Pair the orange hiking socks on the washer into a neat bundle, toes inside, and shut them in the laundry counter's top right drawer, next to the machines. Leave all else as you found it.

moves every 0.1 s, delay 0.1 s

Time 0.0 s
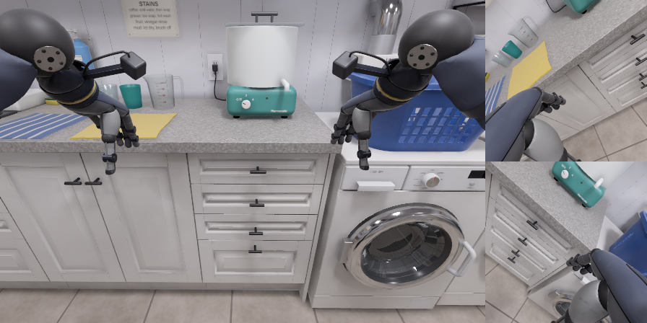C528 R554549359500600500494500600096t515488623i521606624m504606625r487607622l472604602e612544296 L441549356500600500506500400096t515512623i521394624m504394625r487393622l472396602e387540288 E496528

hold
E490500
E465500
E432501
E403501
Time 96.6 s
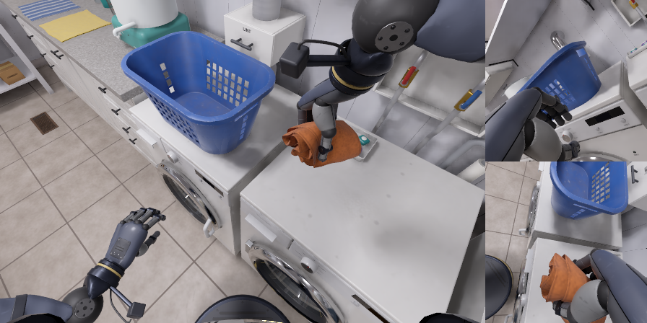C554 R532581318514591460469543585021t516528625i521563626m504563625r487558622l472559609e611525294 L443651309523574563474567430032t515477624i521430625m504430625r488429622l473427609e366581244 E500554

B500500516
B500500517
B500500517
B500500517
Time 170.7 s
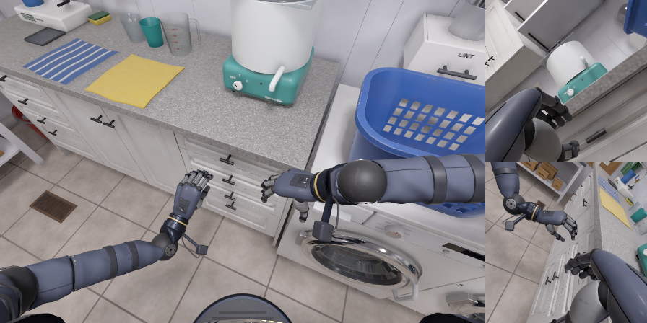C554 R524631313500600500417500556085t515497625i521596626m504597626r487597622l472598606e621560288 L472661348537544582482590460030t515476624i521431626m504431625r487431622l473428609e397614265 E500554

hold
hold
hold
hold
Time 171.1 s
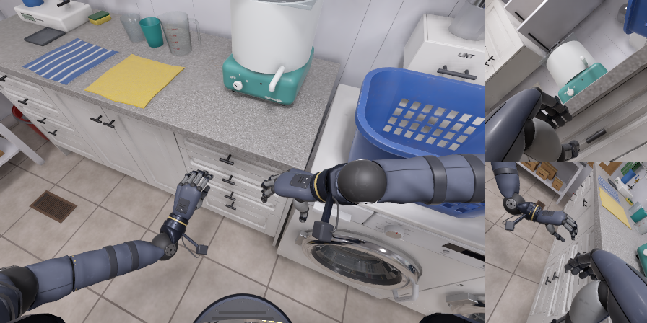C554 R524631313500600500417500556085t515497625i521596626m504597626r487597622l472598606e621560288 L472661348537544582482590460030t515476624i521431626m504431625r487431622l473428609e397614265 E500554

done
